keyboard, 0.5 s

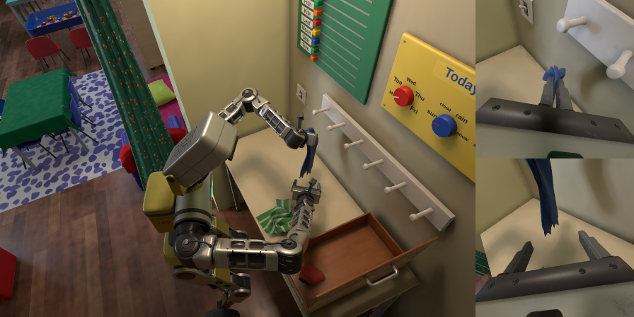R 174 1099 770, 20 46 86, 97 4 -25, 90. L 193 939 920, 38 61 69, 88 0 -48, 7. Base. Camera 1284, -9 75 65, 99 12 0

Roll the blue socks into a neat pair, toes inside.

R> a3 f4 w3 k1 q1 l1 L> a1 r2 s1 q1 x3
